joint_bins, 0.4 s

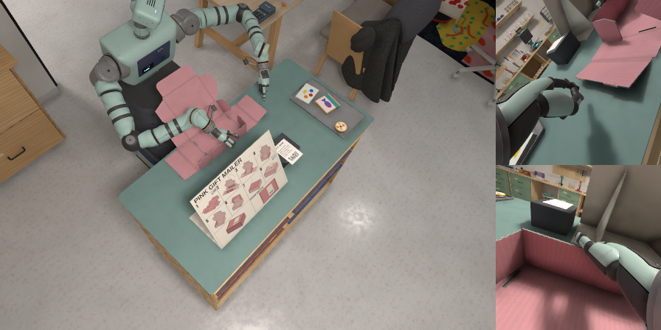R joints 71 36 -54 100 50 -80 117, 611 9 846, 17 49 -86, 98 -18 9, 0, tips 54 80 67, 19 68 88, 4 71 94. L joints 33 80 -16 111 96 -61 24, 533 321 853, 5 -10 -99, -89 45 -9, 0, tips 28 -65 79, 24 -93 102, 4 -34 54. Torso joints 151. Base. Camera 1203 -600 2239, -28 36 -89, 73 68 5

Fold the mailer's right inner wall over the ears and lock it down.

128 128 128 128 128 128 128 0 128 128 128 128 128 128 128 128 127 131 129 120 140 98 120 162 0 128 128 128 128 128 128 128 128 128 128 128 128 128
